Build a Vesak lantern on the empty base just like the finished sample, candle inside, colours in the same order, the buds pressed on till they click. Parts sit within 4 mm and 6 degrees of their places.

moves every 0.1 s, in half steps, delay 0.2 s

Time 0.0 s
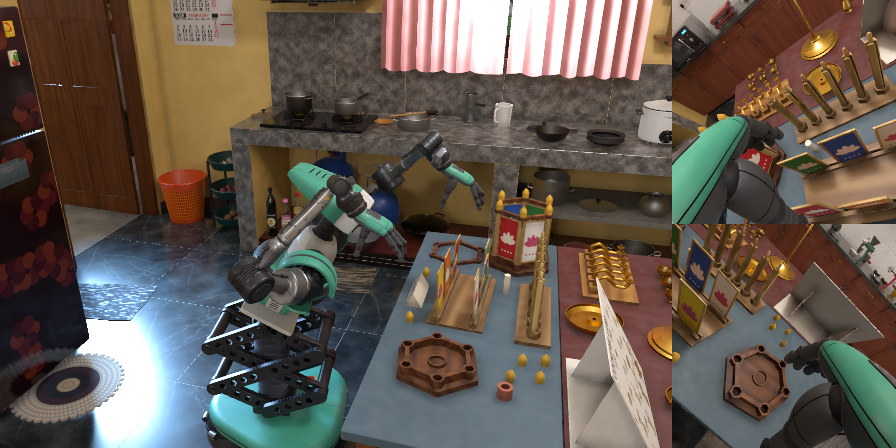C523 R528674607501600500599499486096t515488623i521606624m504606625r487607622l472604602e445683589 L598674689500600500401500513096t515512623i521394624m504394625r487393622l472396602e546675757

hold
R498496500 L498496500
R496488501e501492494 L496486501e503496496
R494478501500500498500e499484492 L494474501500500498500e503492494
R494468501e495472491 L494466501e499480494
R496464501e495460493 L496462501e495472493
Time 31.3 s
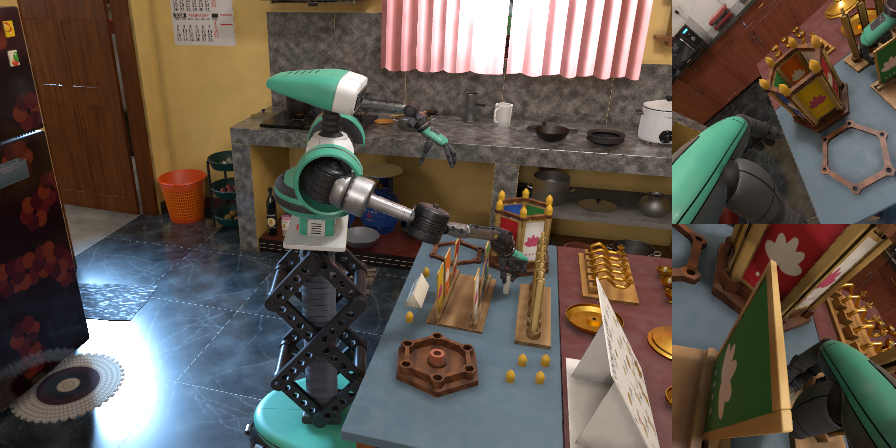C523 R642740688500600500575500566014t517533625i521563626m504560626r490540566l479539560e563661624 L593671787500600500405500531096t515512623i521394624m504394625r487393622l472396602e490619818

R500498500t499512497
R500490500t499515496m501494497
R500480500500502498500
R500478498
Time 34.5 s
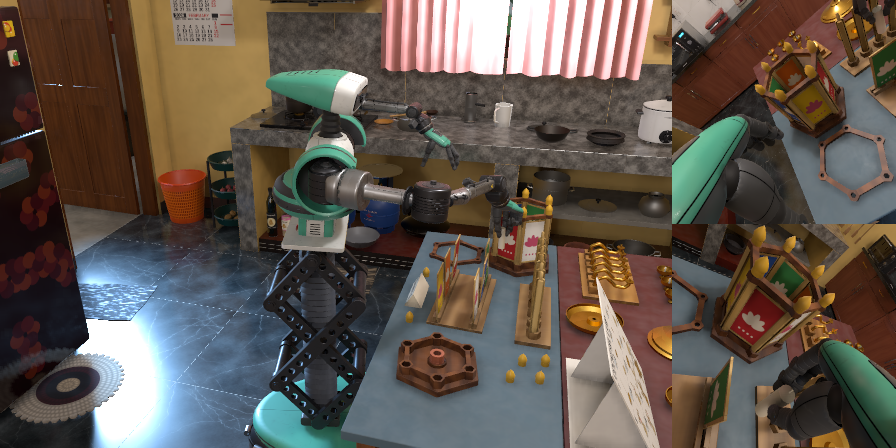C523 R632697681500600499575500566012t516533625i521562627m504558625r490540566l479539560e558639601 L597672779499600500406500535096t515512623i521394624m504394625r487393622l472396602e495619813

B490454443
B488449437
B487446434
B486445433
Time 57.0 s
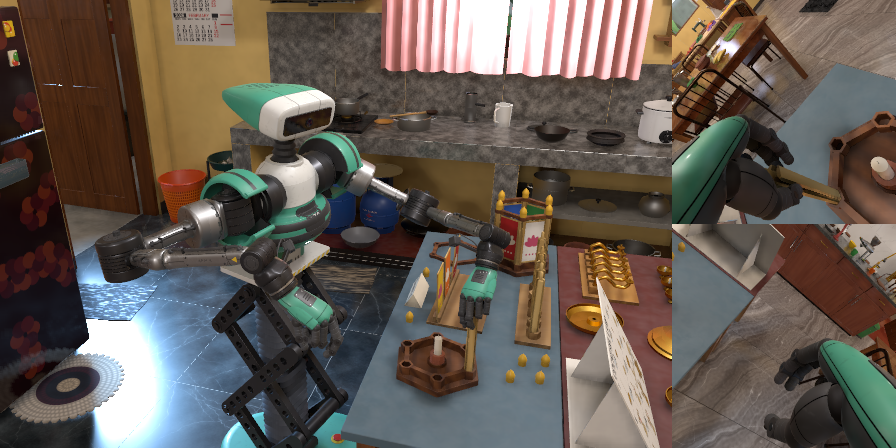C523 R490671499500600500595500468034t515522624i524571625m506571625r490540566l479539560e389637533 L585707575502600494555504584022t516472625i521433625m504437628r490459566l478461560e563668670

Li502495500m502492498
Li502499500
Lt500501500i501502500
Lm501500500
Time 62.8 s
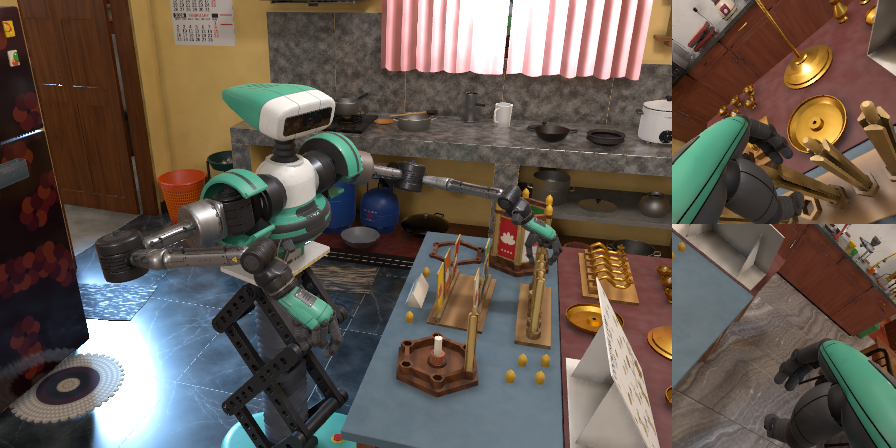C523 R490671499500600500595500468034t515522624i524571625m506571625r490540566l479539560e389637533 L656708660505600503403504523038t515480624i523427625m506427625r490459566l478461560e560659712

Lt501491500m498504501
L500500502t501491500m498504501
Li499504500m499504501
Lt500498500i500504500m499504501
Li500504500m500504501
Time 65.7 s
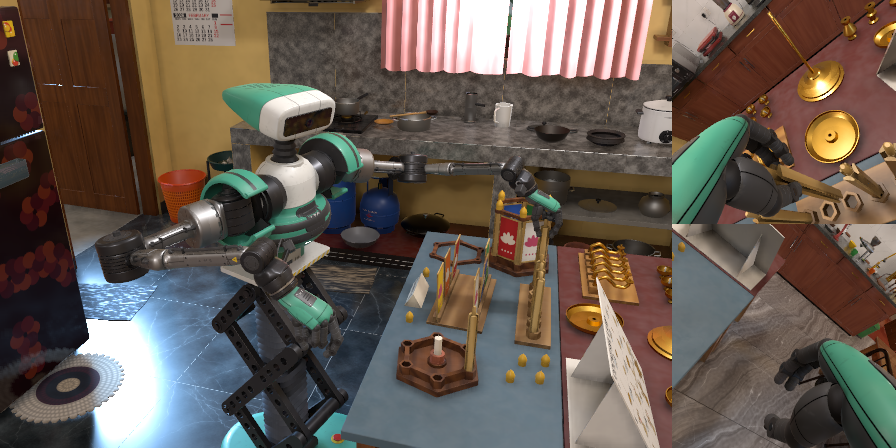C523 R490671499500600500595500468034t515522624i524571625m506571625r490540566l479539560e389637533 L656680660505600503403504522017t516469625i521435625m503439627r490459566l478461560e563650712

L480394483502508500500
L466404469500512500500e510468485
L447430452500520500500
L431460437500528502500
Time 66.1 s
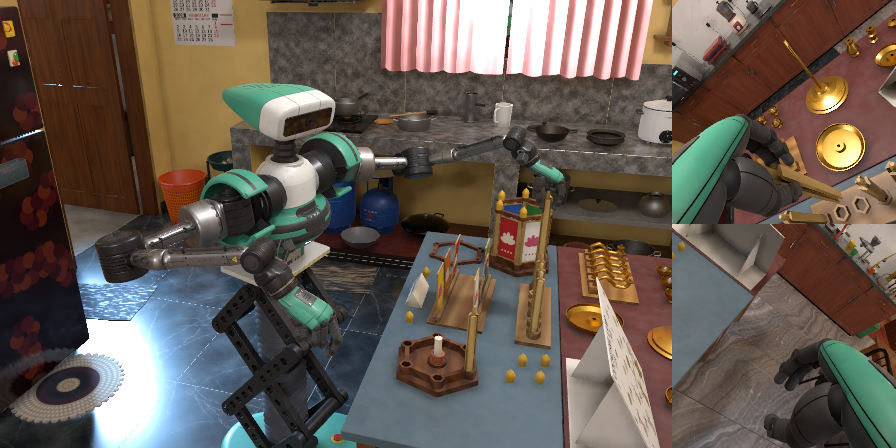C523 R490671499500600500595500468034t515522624i524571625m506571625r490540566l479539560e389637533 L653657658505600503403504526017t516469625i521435625m503439627r490459566l478461560e565643708

L421492432502530502500
L420516429500530502500
L420532427500530502500
L420536427500532502500
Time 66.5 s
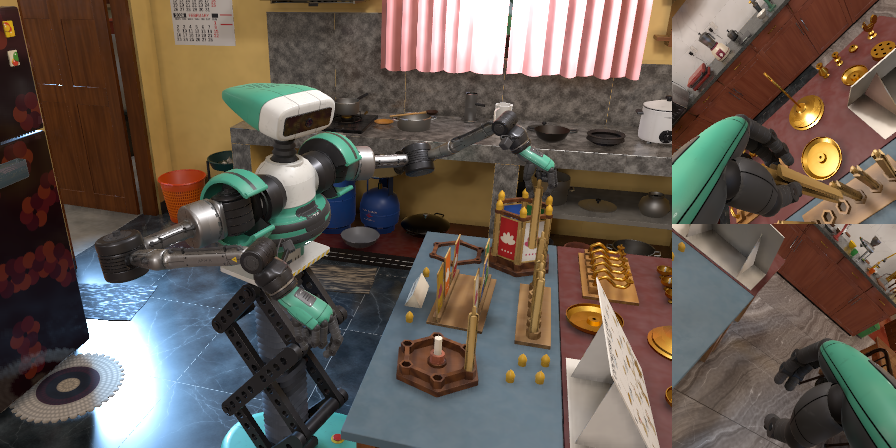C523 R490671499500600500595500468034t515522624i524571625m506572625r490540566l479539560e389637533 L639650644505600503410503544017t516469625i521435625m503439627r490459566l478461560e565644709

L420538429500532502500e498512502
L420538429500530502500
L421536430500530502500
L421536430500530502500
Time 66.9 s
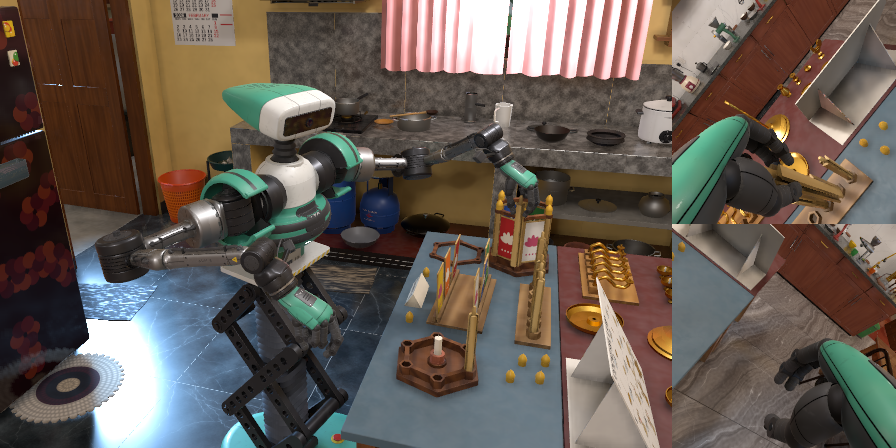C523 R490671499500600500595500468034t515522624i524571625m506572625r490540566l479539560e389637533 L622658629505600503422503563017t516469625i521435625m503439627r490459566l478461560e564647709

L421538430500530502500
L421536430500530502500
L421538432500530502500
L425544434500528502500
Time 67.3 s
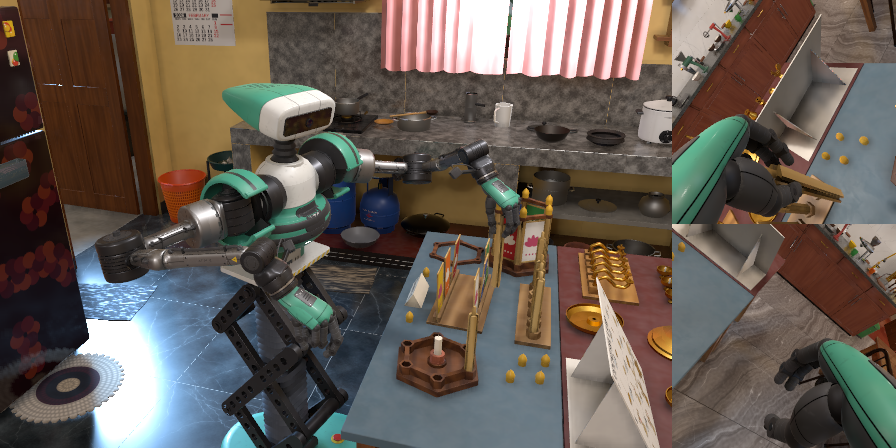C523 R490671499500600500595500468034t515522624i524571625m506571625r490540566l479539560e389637533 L606666613505600502438502578017t516469625i521435625m503439627r490459566l478461560e565652705

L436560442500526502500
L448572454498520502500
L470578473498512502500
L487574490e491520509
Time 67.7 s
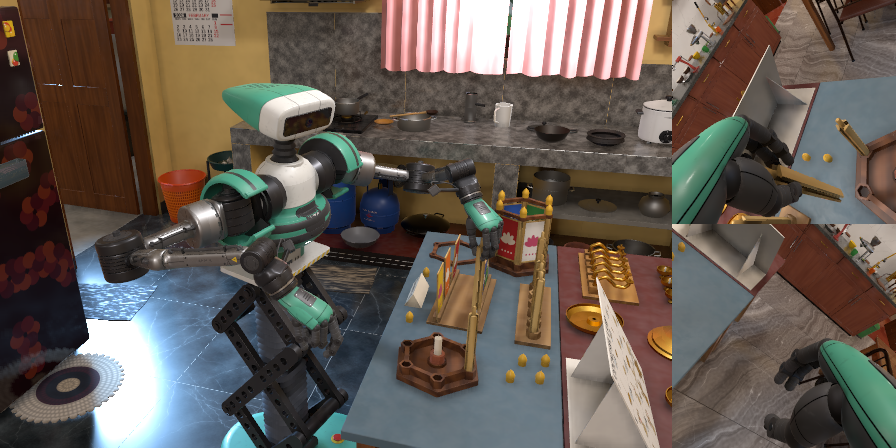C523 R490671499500600500595500468034t515522624i524571625m506571625r490540566l479539560e389637533 L592677600504600501455501589017t516469625i521435625m503439627r490459566l478461560e565658699

L498560500
L500546502
L500530500
L500520500
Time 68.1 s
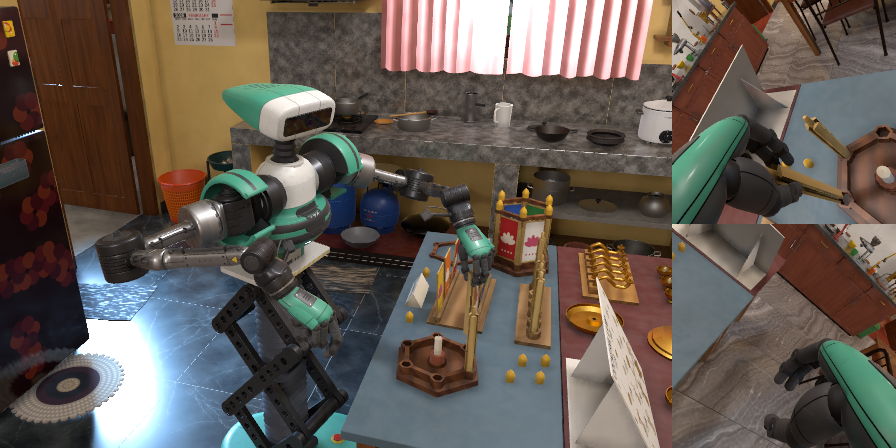C523 R490671499500600500595500468034t515522624i524571625m506571625r490540566l479539560e389637533 L589691597504600500458502591017t516469625i521435625m503439627r490459566l478461560e563662701

L500514500
L500514500
L500514500
L500512500
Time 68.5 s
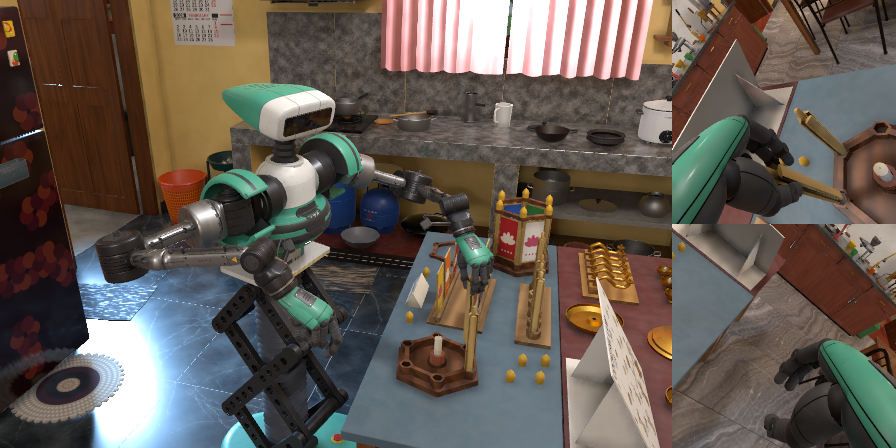C523 R490671499500600500595500468034t515522624i524571625m506571625r490540566l479539560e389637533 L589696597504600500458501591017t516469625i521435625m503439627r490459566l478461560e563664701

L500508500
hold
hold
hold
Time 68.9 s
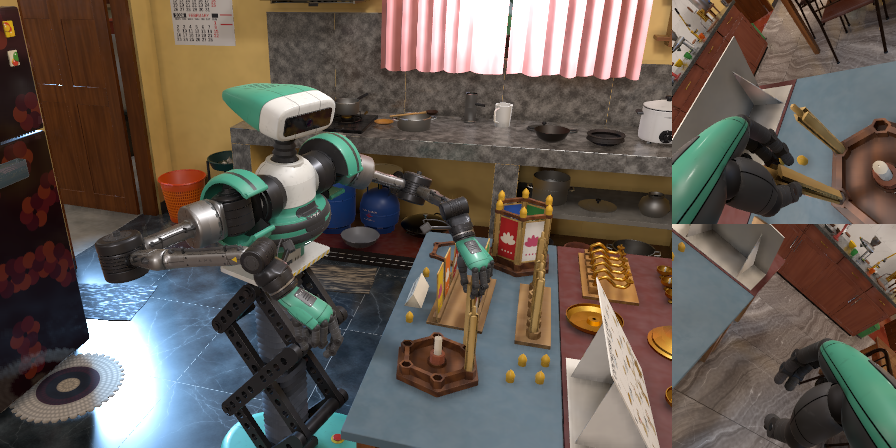C523 R490671499500600500595500468034t515522624i524571625m506571625r490540566l479539560e389637533 L589698597504600500458502591017t516469625i521435625m503439627r490459566l478461560e562664701

L500500500
L500502500500498500500
L500504500500496500500
L500504500
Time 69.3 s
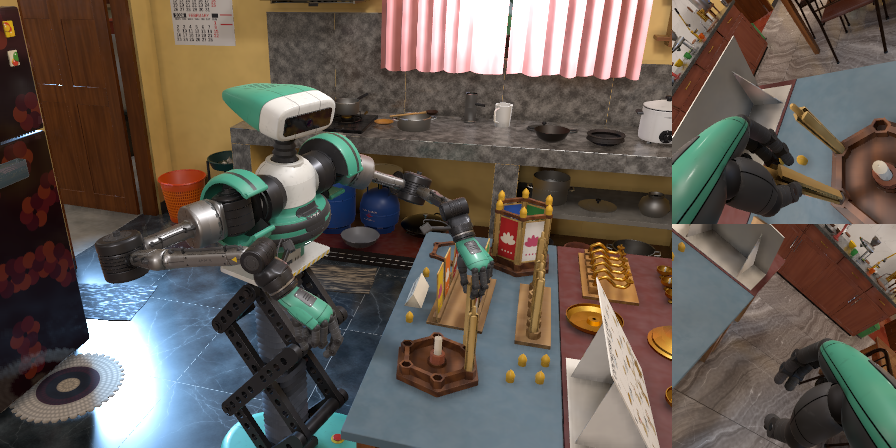C523 R490671499500600500595500468034t515522624i524571625m506571625r490540566l479539560e389637533 L589698597504600500458502591017t516469625i521435625m503439627r490459566l478461560e562664701

L500506500500498500500
L500510500
L500512500
L500512500
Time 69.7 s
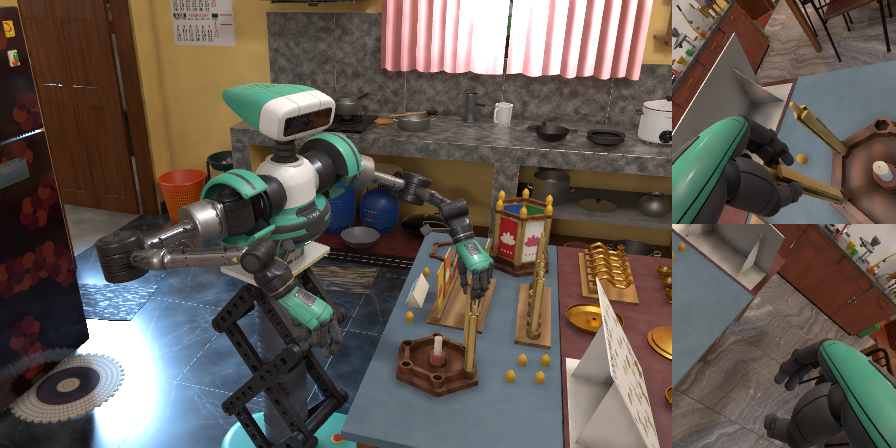C523 R490671499500600500595500468034t515522624i524571625m506571625r490540566l479539560e389637533 L589700597504600500456502590017t516469625i521435625m503439627r490459566l478461560e562665701

L500516500
L500520502
L500522502
L500522502
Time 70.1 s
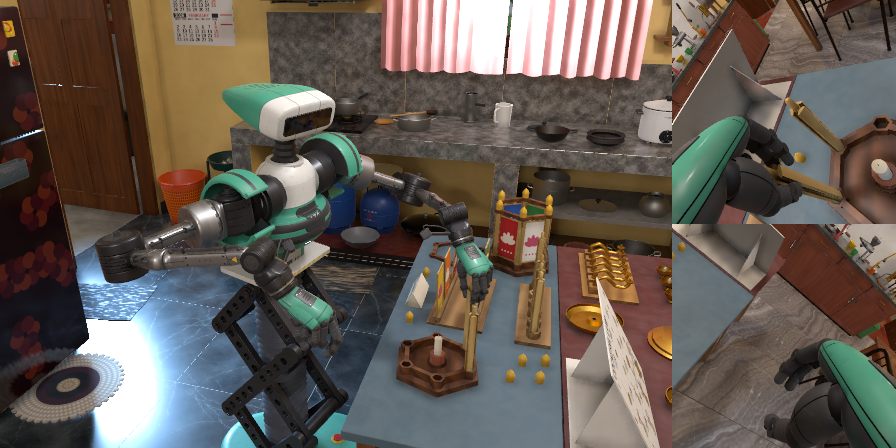C523 R490671499500600500595500468034t515522624i524571625m506571625r490540566l479539560e389637533 L589703597504600500456502590017t516469625i521435625m503439627r490459566l478461560e561666702

hold
L500504500
hold
hold
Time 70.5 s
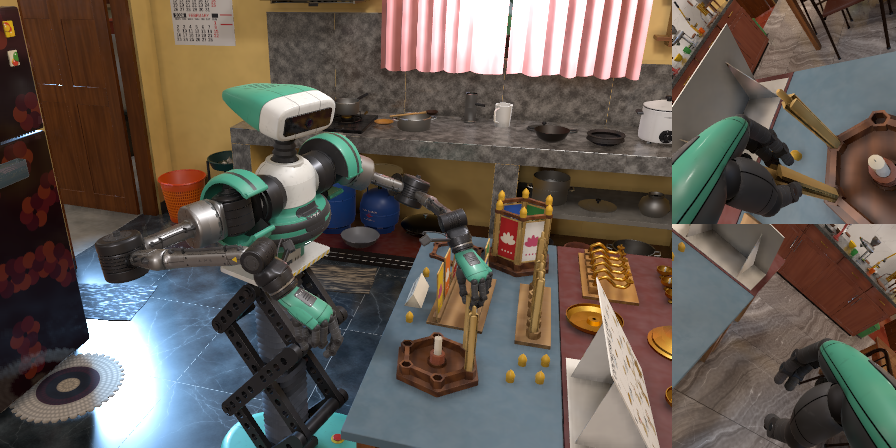C523 R490671499500600500595500468034t515522624i524571625m506571625r490540566l479539560e389637533 L589707597504600500456502590017t516469625i521435625m503439627r490459566l478461560e561667702

Lt499500499m500504499
Lm500501500
Lt500501500i500499500m500499500
Li500498500m500498500
Lt500501500i500497500m500498500
Lt500502500i500497500m500497500
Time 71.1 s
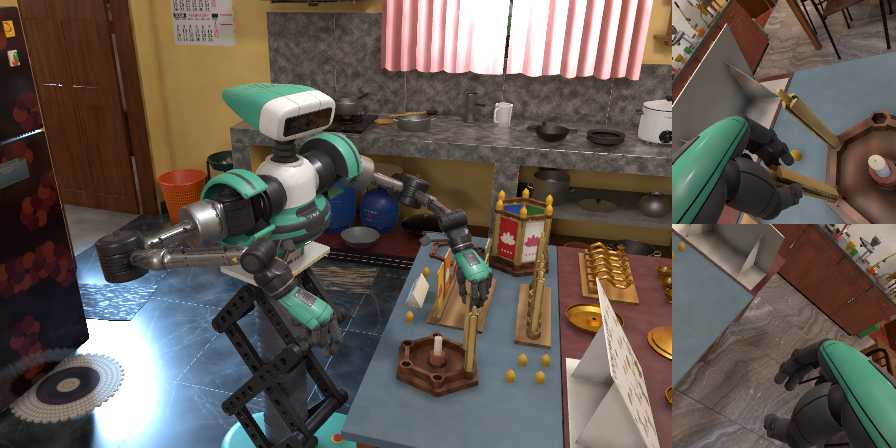C523 R490671499500600500595500468034t515522624i524571625m506571625r490540566l479539560e389637533 L589707597504600500456502590020t516471625i521435625m503438628r490459566l478461560e561667702

Lt500506500i500494500m500493499
Lt500508500i501491500m501489499
Lt499506499i502494500m502492498
Li502498500m503496499
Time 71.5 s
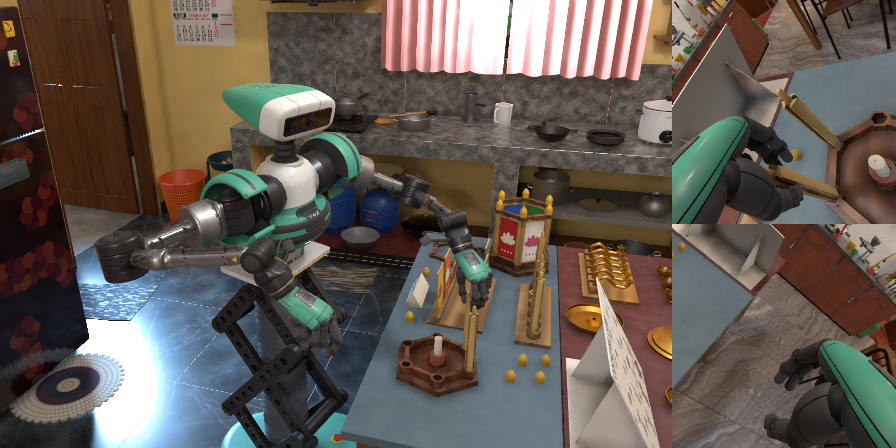C523 R490671499500600500595500468034t515522624i524571625m506571625r490540566l479539560e389637533 L589707597504600500456502590032t516476625i521428626m503431627r490459566l478461560e561667702

Li501502500m502500499
Li501503500
hold
hold
L500482500i500499500m501499500
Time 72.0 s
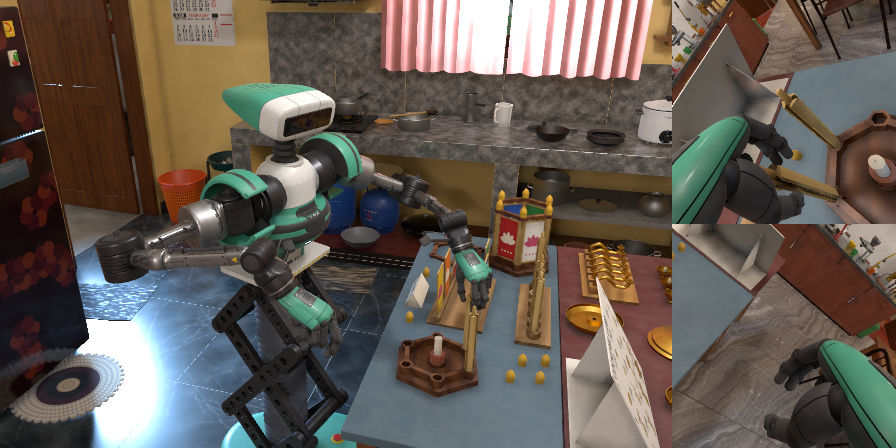C523 R490671499500600500595500468034t515522624i524571625m506571625r490540566l479539560e389637533 L589707597504600500456502590037t515479624i524427625m506427625r490459566l478461560e561667702

L500462500
L500442500
L502436502
L508438511500496500500
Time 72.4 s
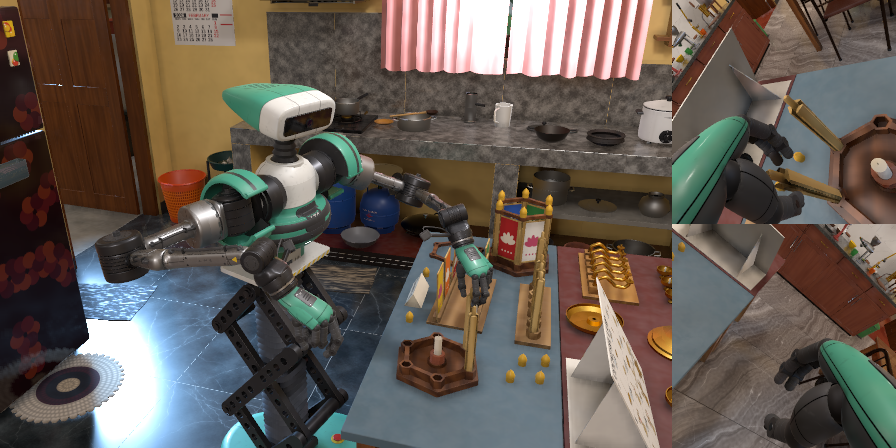C523 R490671499500600500595500468034t515522624i524571625m506571625r490540566l479539560e389637533 L589700597504600500456502590038t515479624i524427626m507427625r490459566l478461560e562665701

L521448525500492500500
L543468549500486500500
L562488570500480500500
L571498581500478500500e485472558
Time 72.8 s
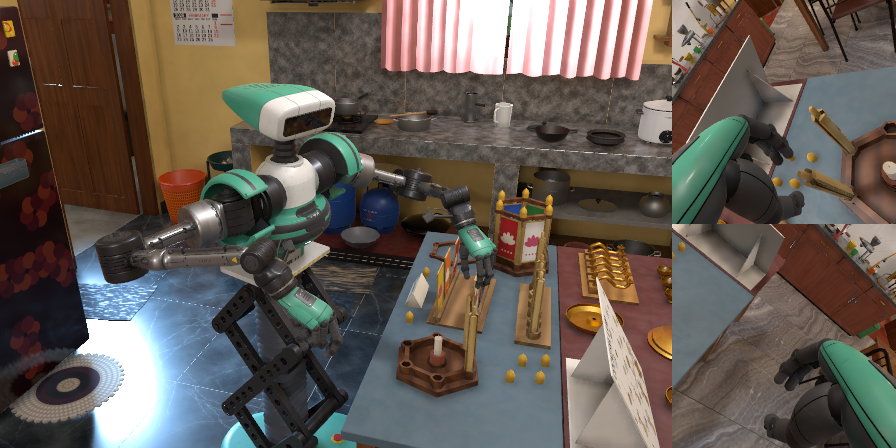C523 R490671499500600500595500468034t515522624i524571625m506571625r490540566l479539560e389637533 L594689603504600500451502587038t515479624i524427626m507426625r490459566l478461560e562661705

L572498584500476500500e484470556
L572498584500476500500e482472550
R500500500 L573500582500476500500
L573498582500476498500
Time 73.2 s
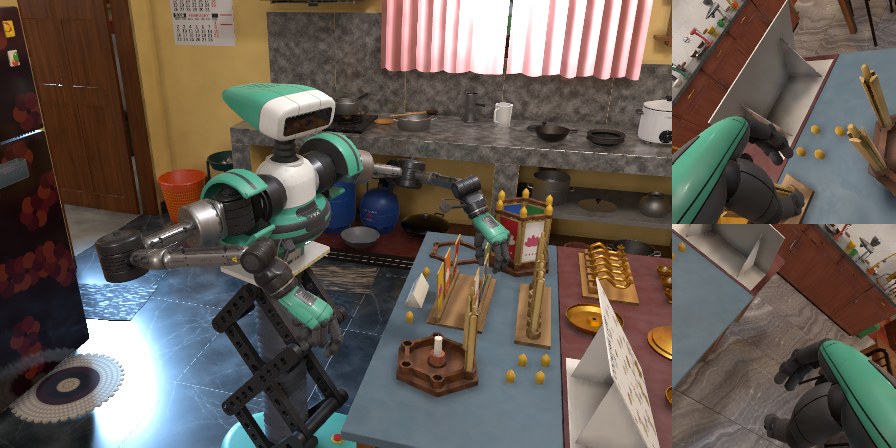C523 R490671499500600500595500468034t515522624i524571625m506571625r490540566l479539560e389637533 L609689621504600500437502577038t515479624i524427626m507426625r490459566l478461560e559655716

L573498582500476498500
L572498584500476500500
L574498584500476500500
L572498584500476498500
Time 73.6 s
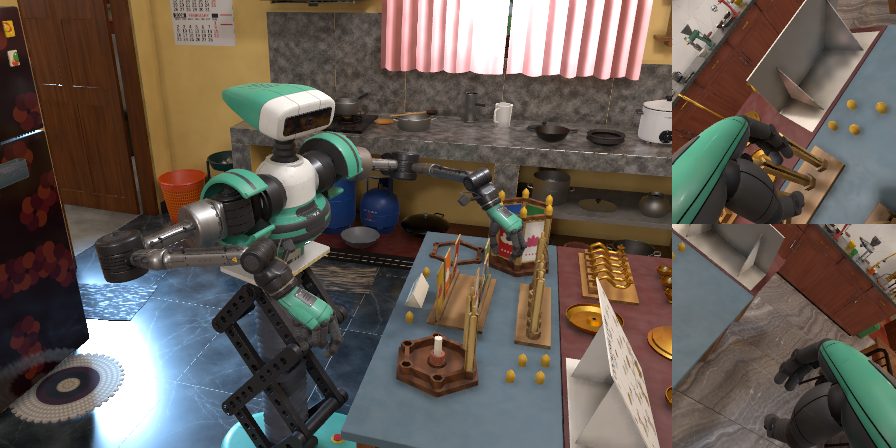C523 R490671499500600500595500468034t515522624i524571625m506571625r490540566l479539560e389637533 L624688639504600501424503565038t515479624i524427626m507426625r490459566l478461560e555651723

L573498582500476498500
L573498582500476498500
L573498582500476498500
L575496582500474498500
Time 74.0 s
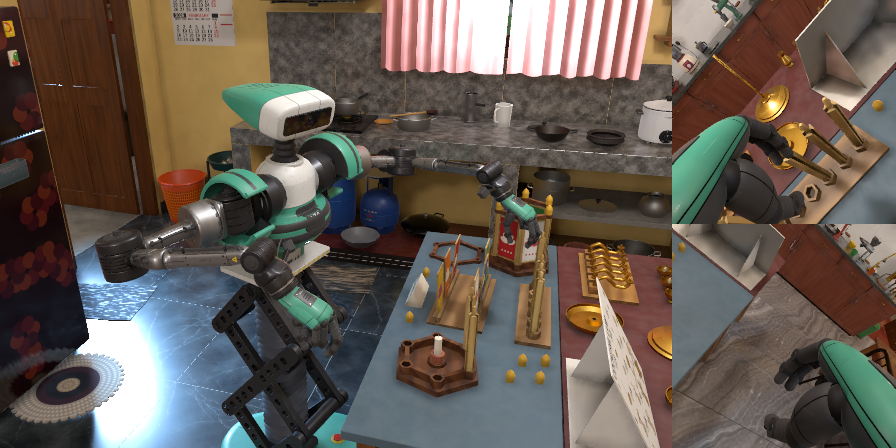C523 R490671499500600500595500468034t515522624i524571625m506571625r490540566l479539560e389637533 L639688657505600501414503551038t515479624i524427626m507426625r490459566l478461560e554649725

L573496582500474498500
L571498581502476498500
L568498575500478500500e515500478
L559500565500482500500
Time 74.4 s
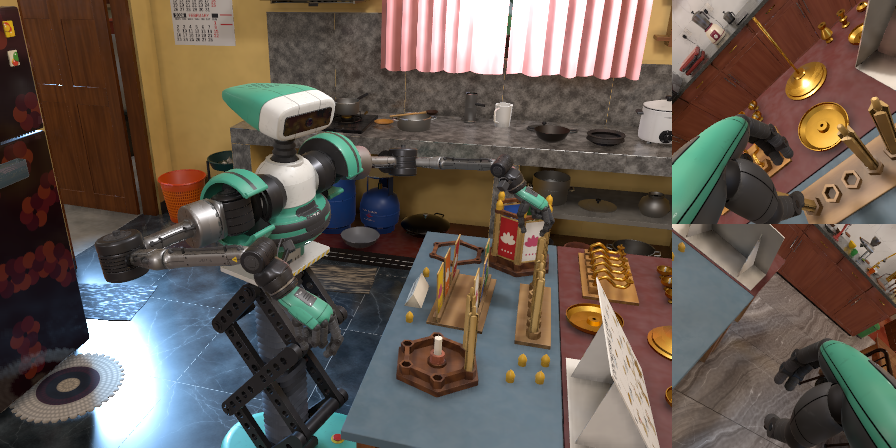C523 R490671499500600500595500468034t515522624i524571625m506571625r490540566l479539560e389637533 L654687675505600502406504534038t515479624i524427626m507426625r490459566l478461560e556650723

L547502551500484498500
L530510533502490498500
L516518516502494498500
L505514505
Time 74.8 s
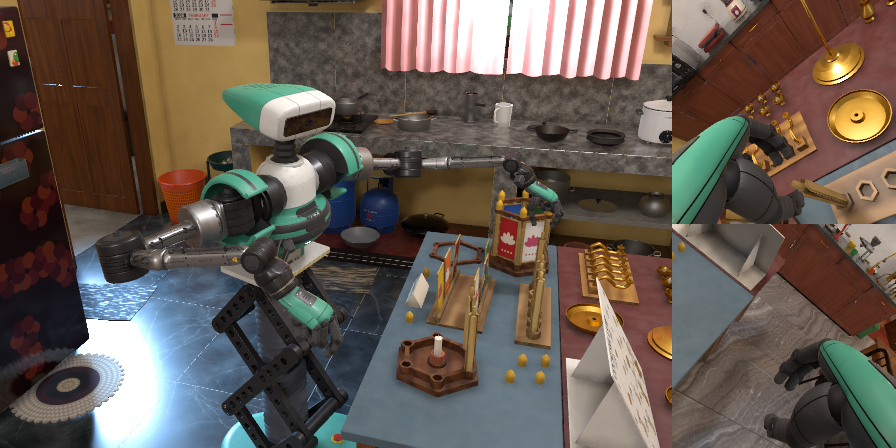C523 R490671499500600500595500468034t515522624i524571625m506571625r490540566l479539560e389637533 L664688686504600502403503523038t515479624i524427626m507426625r490459566l478461560e559650718

hold
hold
hold
hold
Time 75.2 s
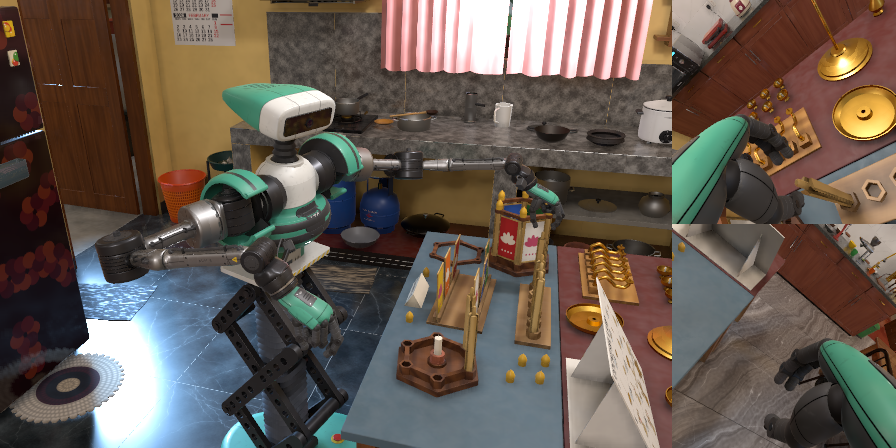C523 R490671499500600500595500468034t515522624i524571625m506571625r490540566l479539560e389637533 L664690687505600503403504522038t515479624i524427626m507426625r490459566l478461560e559651718

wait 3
L502514500
L502532500498502500500
L500546500
L500548502
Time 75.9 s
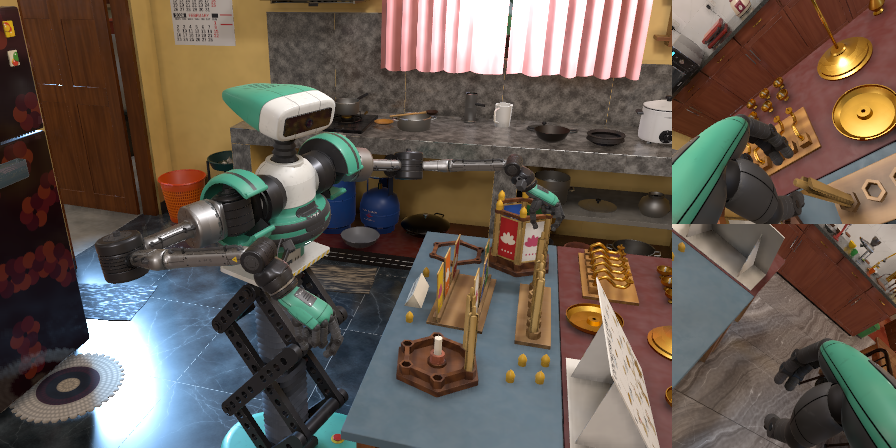C523 R490671499500600500595500468034t515522624i524571625m506571625r490540566l479539560e389637533 L665693687505600503403504523038t515479624i524427626m507426625r490459566l478461560e559652718

L500550502
L500546500
L500538498
L500528500
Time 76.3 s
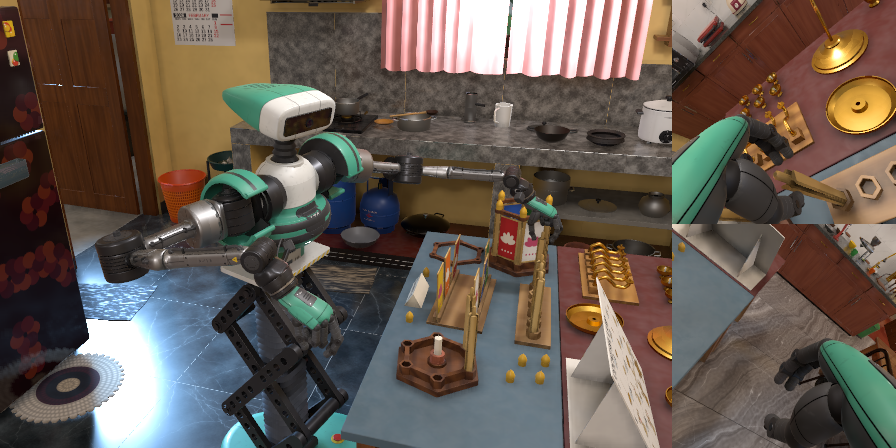C523 R490671499500600500595500468034t515522624i524571625m506571625r490540566l479539560e389637533 L665704687505600502403504523038t515479624i524427626m507426625r490459566l478461560e559655717

L500516502
hold
hold
Lt501493500i497504500m498505500
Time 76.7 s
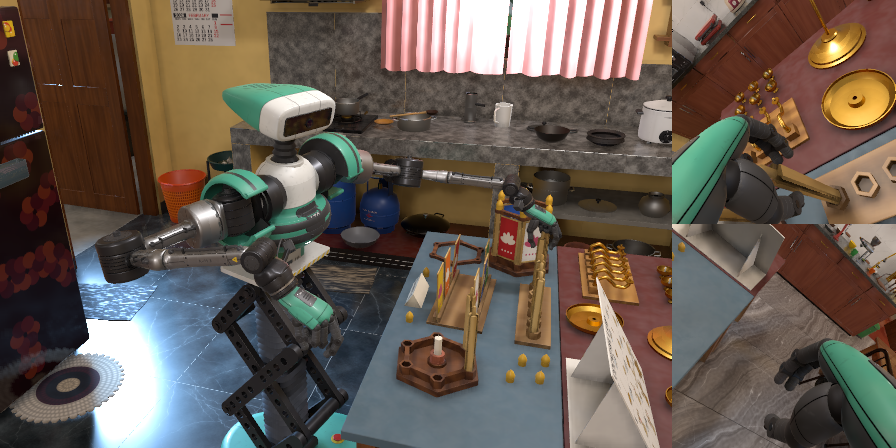C523 R490671499500600500595500468034t515522624i524571625m506571625r490540566l479539560e389637533 L665708687505600502403504523038t515479624i524427626m507426625r490459566l478461560e558656716

Lt501491500m498504501
Li498504500m498504501
Li500505500m498504501
Li500505500m499504501
Lm499504501
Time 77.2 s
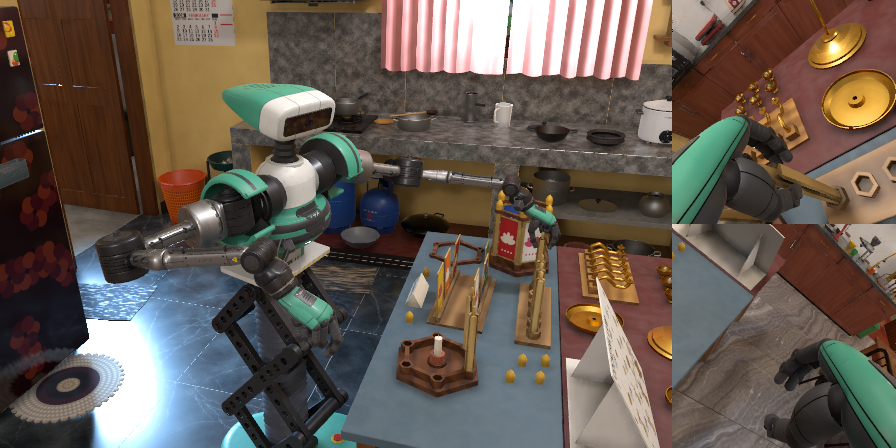C523 R490671499500600500595500468034t515522624i524571625m506571625r490540566l479539560e389637533 L665708687505600502403504523024t516471624i521432626m504432627r490459566l478461560e558656716

Lm500504501
Lm500505500
Lm500506499
Lm501506498
